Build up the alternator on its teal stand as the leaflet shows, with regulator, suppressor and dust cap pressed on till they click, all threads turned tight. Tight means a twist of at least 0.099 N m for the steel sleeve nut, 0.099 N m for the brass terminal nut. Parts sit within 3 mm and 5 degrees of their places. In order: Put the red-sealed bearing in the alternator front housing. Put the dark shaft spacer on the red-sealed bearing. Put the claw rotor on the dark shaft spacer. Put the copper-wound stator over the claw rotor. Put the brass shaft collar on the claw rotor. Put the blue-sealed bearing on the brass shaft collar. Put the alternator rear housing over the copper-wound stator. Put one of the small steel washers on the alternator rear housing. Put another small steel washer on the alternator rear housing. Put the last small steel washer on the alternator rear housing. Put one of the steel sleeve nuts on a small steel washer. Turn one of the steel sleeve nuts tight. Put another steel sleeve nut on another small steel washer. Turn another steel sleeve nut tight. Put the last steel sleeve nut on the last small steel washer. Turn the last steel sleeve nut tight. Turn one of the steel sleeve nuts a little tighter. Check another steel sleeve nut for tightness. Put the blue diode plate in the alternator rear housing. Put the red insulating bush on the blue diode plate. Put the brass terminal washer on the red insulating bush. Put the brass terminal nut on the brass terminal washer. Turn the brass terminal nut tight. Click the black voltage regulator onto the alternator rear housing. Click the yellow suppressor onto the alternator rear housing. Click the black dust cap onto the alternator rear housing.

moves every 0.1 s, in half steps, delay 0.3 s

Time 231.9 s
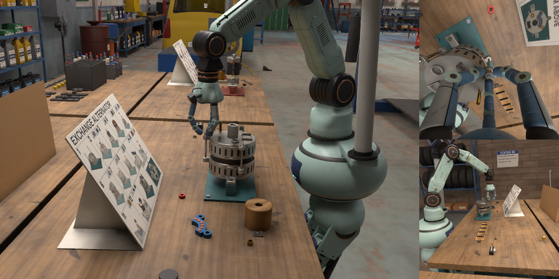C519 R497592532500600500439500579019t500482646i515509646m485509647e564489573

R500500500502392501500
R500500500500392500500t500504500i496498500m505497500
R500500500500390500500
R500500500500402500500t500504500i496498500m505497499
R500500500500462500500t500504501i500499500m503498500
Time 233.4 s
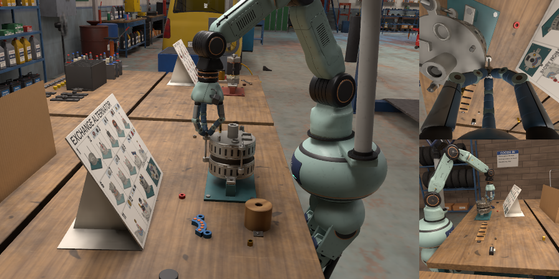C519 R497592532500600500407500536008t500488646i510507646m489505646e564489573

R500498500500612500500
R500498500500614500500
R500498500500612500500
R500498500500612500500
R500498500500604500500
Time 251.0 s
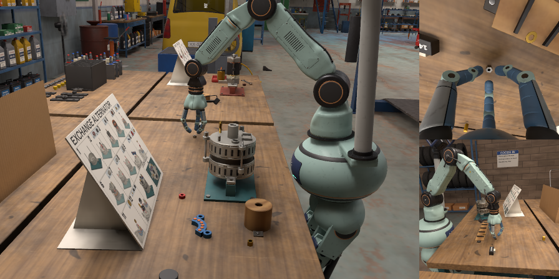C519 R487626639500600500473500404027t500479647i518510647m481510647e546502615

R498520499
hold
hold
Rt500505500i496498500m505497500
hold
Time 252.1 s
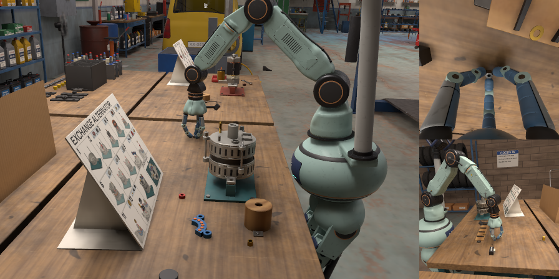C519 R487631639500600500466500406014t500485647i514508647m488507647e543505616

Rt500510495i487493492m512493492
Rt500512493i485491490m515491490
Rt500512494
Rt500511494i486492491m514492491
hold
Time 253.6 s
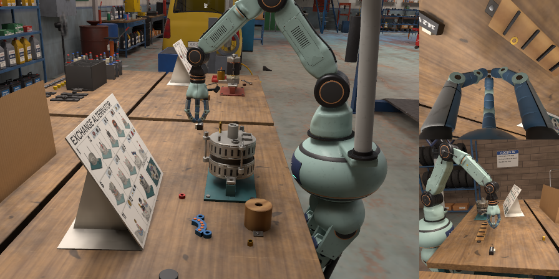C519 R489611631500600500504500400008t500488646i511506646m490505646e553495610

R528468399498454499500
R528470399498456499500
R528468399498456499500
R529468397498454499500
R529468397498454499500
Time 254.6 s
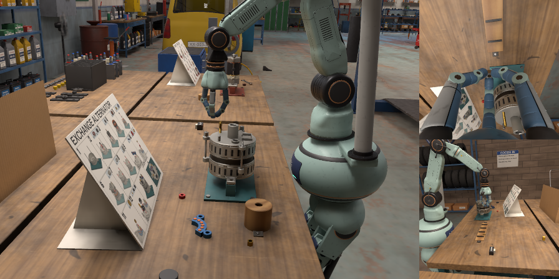C519 R505591577500600501579501439008t500488646i511506646m490505646e576481591

R529468397499454497500
R527468396499456497500
R527468396498456499500
R527468396498454499500
R527470396498454499500
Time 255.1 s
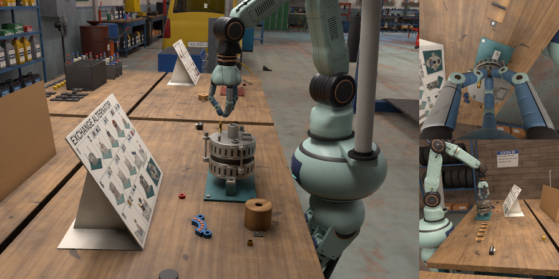C519 R512582550500600501597500478008t500488646i511506646m490505646e581480586

R527472396498454499500
R527482401498452499500
R522512418498448499500
R514542441499450497500
R507550468498462499500
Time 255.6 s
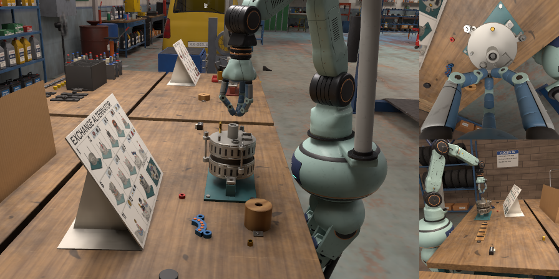C519 R520574522500600501598500521008t500488646i511506646m490505646e581481578

R501544487498476499500
R500524500
R499508502498498499500
hold
R500500500
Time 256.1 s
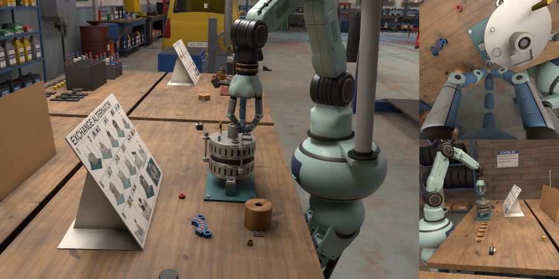C519 R523583511501600501585499553008t500488646i511506646m490505646e576484570

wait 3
R500516500
R503532499
R501534498501500503500
R500526500
hold
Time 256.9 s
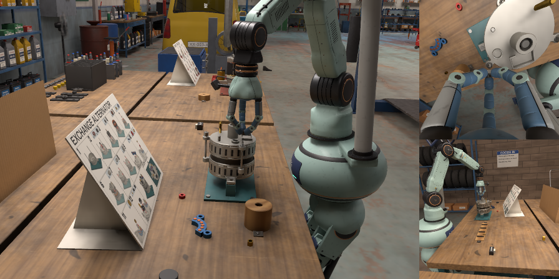C519 R523585511501600500585499553008t500488646i511506646m490505646e576484570

R500504500
hold
hold
R500502500
R500506500
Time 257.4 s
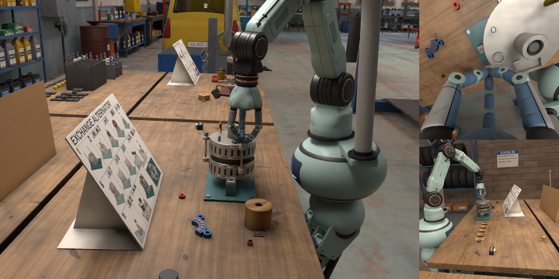C519 R523590511500600500585500553008t500488646i511506646m490505646e574485568

R499506502i487491492
R499506502500504500500
R500502500500524500500
R500502500500550500500
R498502499500578500500
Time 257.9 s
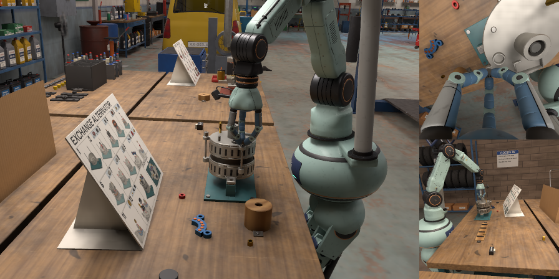C519 R523591511500600500585500553008t500488646i511506646m490506646e574486568

R498502499498596499500
R500502500498604499500
R499502502500606500500i486493492m514491491
R500502500501606498500
R500500500501604498500
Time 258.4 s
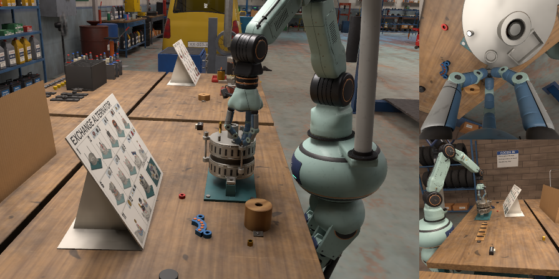C519 R523592511500600500600500502008t500488646i511506646m491506646e574486568

R500500500498604499500
R500502500498604499500
R502502501500606500500
R502500501500606500500
R500500500500604500500
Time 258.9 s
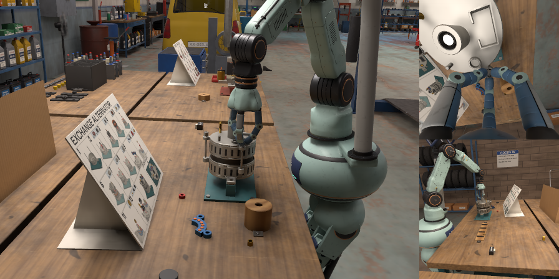C519 R523592511500600500557500418008t500488646i511506646m491506646e574486568

R500502500499606497500
R503500499498606499500
R501500498500604500500
R501500498500606500500i486494492m513490491
R501500498498606499500
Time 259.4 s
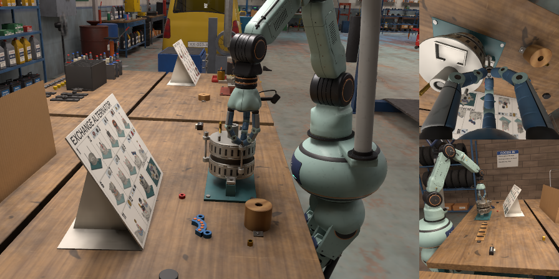C519 R523592511500600500463500407008t500488646i511506646m491506646e574486568

R501500498498606499500
R501500498498604499500
R501500498500606500500
R501500498500606500500
R499500497500604500500
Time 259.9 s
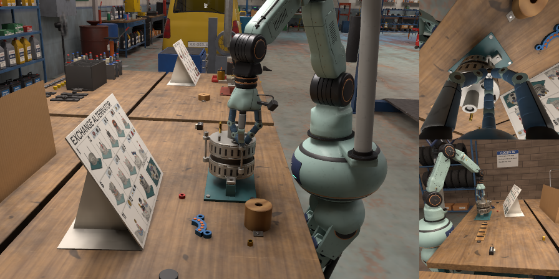C519 R523592511500600500402500479008t500488646i510506646m490505646e574486568

R499500497498604499500i488492493m515492491
R499500497498606499500
R499500497500606500500
R499500497500606500500
R498500499500606500500
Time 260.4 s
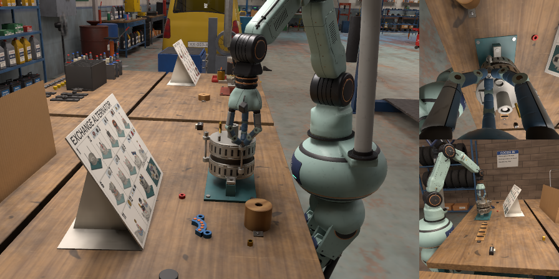C519 R523592511500600500428500570008t500488646i510507646m490505646e574486568

R498500499500604500500
R498500499500598500500
R498500499499562502500
hold
R500500500500504500500
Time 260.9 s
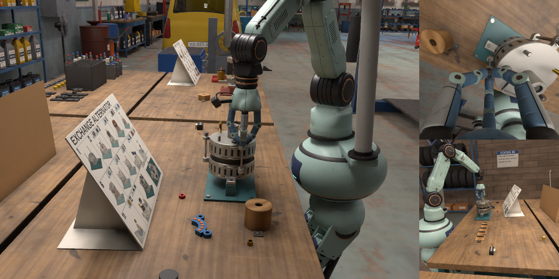C519 R523592511500600500519500598008t500488646i511506646m490506646e574486568

hold
hold
Rt500508496i490494494m511493493
Rt500503499i496498498m504497498
Rt500499500i501501500m499501500
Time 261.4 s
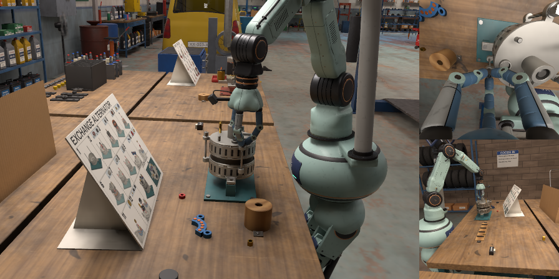C519 R523592511500600500545500589008t500488646i511506646m490506646e574486568

Rt500497500i503502500m497502500
Rt500496500i503502500m497502500
hold
Rm498501500
Rt500499500i501500500m498501500
R500500500500496500500t500499500
R500496500500484500500
R500492500500466500500t500499500
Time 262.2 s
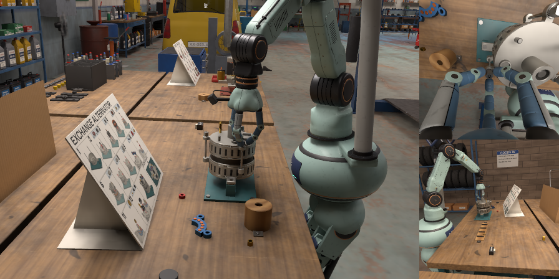C519 R523592511500600500545500589017t500483646i515509646m486508646e574486568

R500494500500434500500
R500498500500406500500
R498500499500394500500
R498500499500390500500
R500500500502388501500
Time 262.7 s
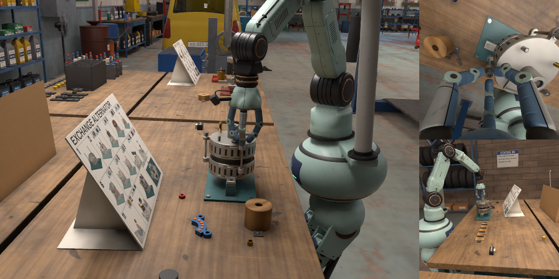C519 R523591511500600500509500600019t500482646i515509646m485509646e574485568

R500500500499388502500
R500500500500390500500
R499500502500390500500
R500500500500390500500
R500500500500390500500
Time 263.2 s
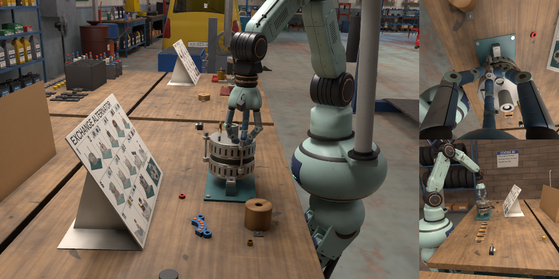C519 R523591511500600499420500559019t500482646i515509646m485509646e574485568

R500500500502390501500
R500500500502390501500
R500500500500390500500
R500500500500390500500
R500500500500390500500
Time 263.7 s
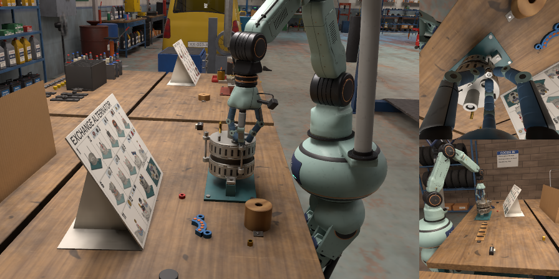C519 R523591511500600500408500462019t500482646i515509646m485509646e574485568

R500500500500390500500
R500500500500388500500
R500500500501388503500
R500500500501390503500
R500500500500390500500
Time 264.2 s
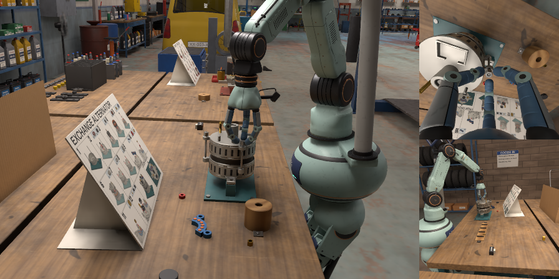C519 R523591511501600500486500401019t500482646i515509646m485509646e574485568

R500500500500390500500
R500500500502390501500
R500500500502390501500
R500502500500394500500t500504500i496498500m504498500
R500504500500420500500
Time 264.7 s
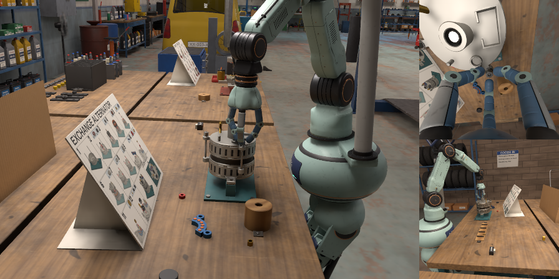C519 R523591511500600500578500437019t500482646i515509646m485509646e574485568

R500508500500454500500t500504500i496498500m504498500
R500506500500502500500t500504500i496498500m504497500
R500502500500544500500t500504500i500500499m504497500
R500500500500578500500t500501499i497498498m503498498
R500502500500602500500t500505497i491495495m508495495
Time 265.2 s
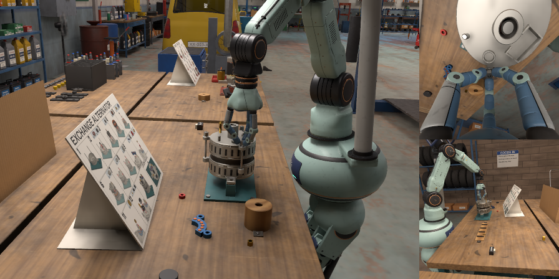C519 R523592511500600500600500501012t500486646i512507647m488507647e574486568

R500502500500610500500t500510494i485492492m513492491
R500500500500610500500t500511494i484492491m514491491
R500500500498612499500
R500500500498612499500
R500498500500612500500i486493492
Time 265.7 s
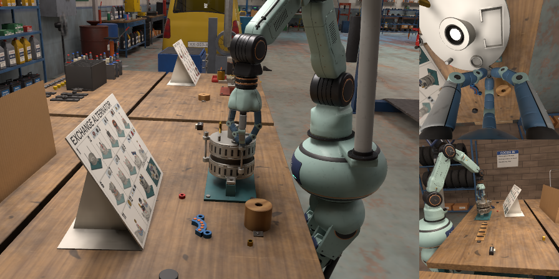C519 R523592511500600501568500427008t500488646i511506646m490506646e574486567

R500500500500612500500
R500500500500612500500
R500498500498612499500
R501500498498610499500
R500500500498612499500
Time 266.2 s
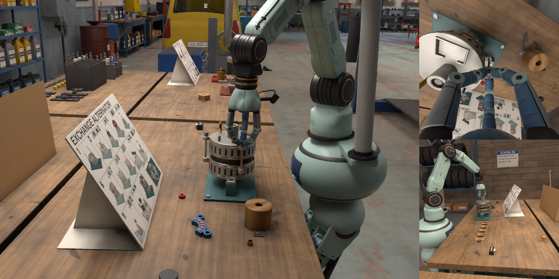C519 R523592511500600500471500404008t500488646i511506646m490506646e574486568

R500498500500612500500
R501498498500612500500
R501500498498610499500
R500498500498612499500
R500498500498612499500
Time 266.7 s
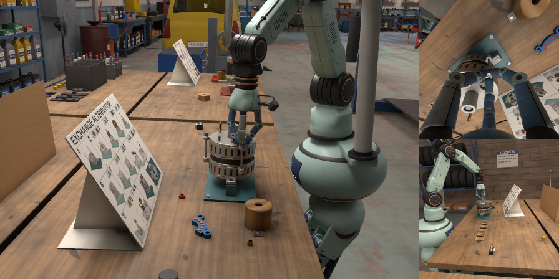C519 R523592511500600500403500477008t500488646i510506646m490506646e574486568

R501500498500612500500
R501498498500610500500
R501498498498612499500
R500498500498612499500
R500498500500612500500
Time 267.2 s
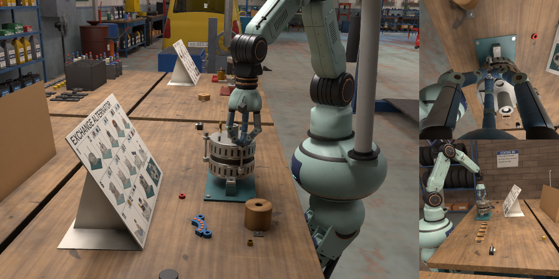C519 R523592511500600500431500572008t500488646i510506646m490506646e574486568

R499498497500612500500
R499498497500606500500
R500498500500564500500
R500498500500524500500
Rt500508496i489493494m512493493
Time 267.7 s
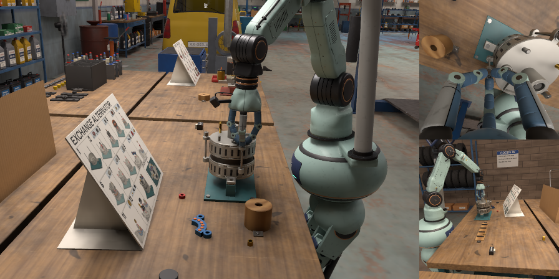C519 R523592511500600500527500596008t500488646i510506646m490506646e574486568

Rt500506497i491495495m510494494
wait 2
Rt500507497
R498498499
hold
Ri490494494m511494493
Rt500508495i488493493m513493492
Rt500510495i487492492m514492491
Rt500505498i493496497m507496496
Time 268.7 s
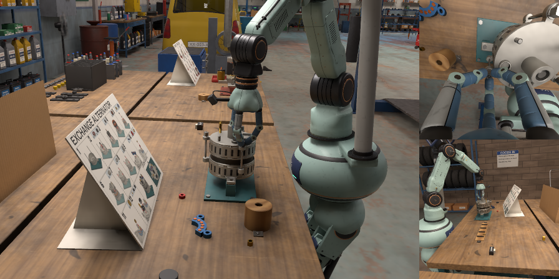C519 R523592511500600500545500589008t500488646i511506646m490507646e574486567

Rt500500501i500500501m500500501
Rt500497500i502501500m498501500
R500498500t500496500i504502500m497502500
Ri503501499
Rt500498500
Rt500499500i501501500m498501500
Rt500499500i501501500
R500498500500492500500t500499500m499500500
R500494500500478500500
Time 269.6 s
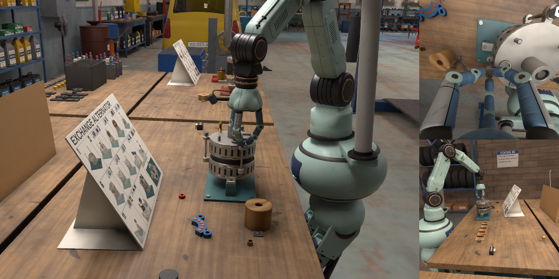C519 R523592511500600500545500589017t500484646i514508646m486509647e574486568

R500492500500450500500t500499500
R500496500500418500500
R500500500500398500500
R500500500500390500500
R500500500500388500500
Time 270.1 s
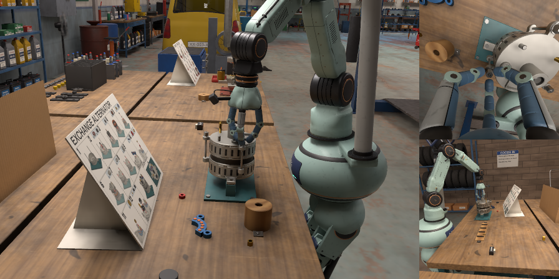C519 R523590511500600500519500598019t500482646i515509646m485509647e574485568

R500500500500390500500
R500500500500390500500
R500500500500390500500
R500500500500390500500
R500500500500388500500
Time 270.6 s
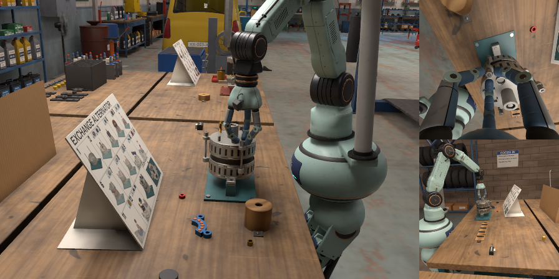C519 R523591511500600500426500567020t500482646i515509646m485509647e574485568

R498500499499388502500
R498500499501390503500
R500500500502390501500
R500500500500390500500
R500500500500390500500
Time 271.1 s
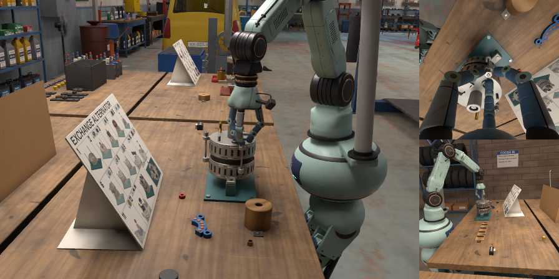C519 R523591511500600499404500471020t500482646i515509646m485509647e574485568

R500500500502390501500
R500500500502390501500
R500500500500390500500
R500500500500390500500
R500500500502390501500
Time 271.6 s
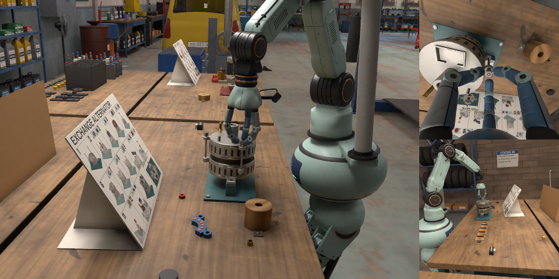C519 R523591511500600500476500403020t500482646i515509646m485509647e574485568

R500500500502390501500
R500500500500390500500
R500500500500390500500
R500500500499388502500
R500502500499406502500t500504500i496497500m504497500
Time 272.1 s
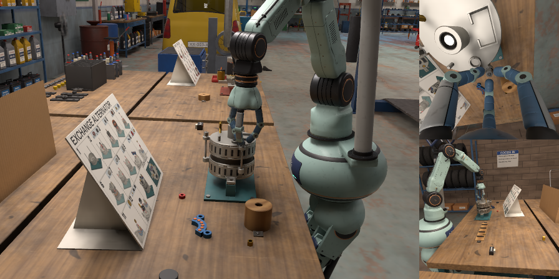C519 R523591511500600501571500429020t500482646i515509646m485509647e574486568

R500506500500434500500
R500508500500478500500t500504500m505497500
R500506500500524500500t500504500i499500500m505497500
R500502500500562500500t500504501i500500499m501500500
R500500500500592500500t500500499i498499499m502499499
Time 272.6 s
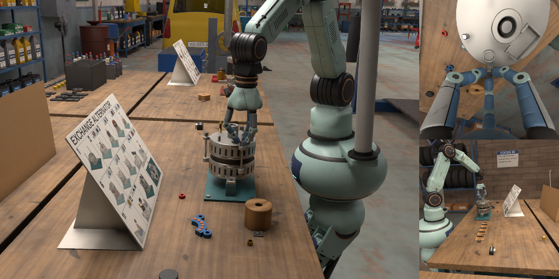C519 R523591511500600500600500501013t500486646i513507647m488507647e574486568

R500500500500606500500t500504497i492496496m508495495
R500500500500610500500t500508495i486493493m513491492
R500500500498612499500t500512494i484492491m516490490
R500500500498612499500
R500500500499612497500m515492491
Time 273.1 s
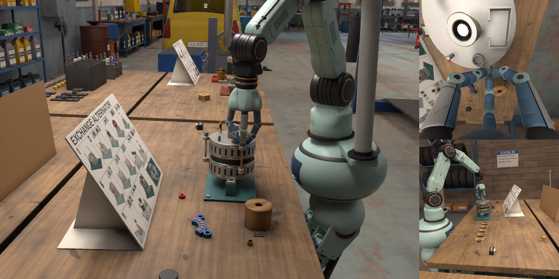C519 R523592511500600500576500435010t500487646i512506646m490506647e574486568

R500500500501612498500
R500498500500612500500i486493492
R501498498500612500500
R501500498498612499500
R501500498498612499500
